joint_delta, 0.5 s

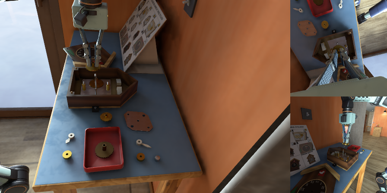R joints 22 62 80 96 -62 79 -11, 490 220 164, -1 -1 -100, -98 18 1, 11. Torso joints 363. Camera 426 -377 540, 32 68 -66, 94 -32 13

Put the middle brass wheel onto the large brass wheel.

R463528473480472480513489
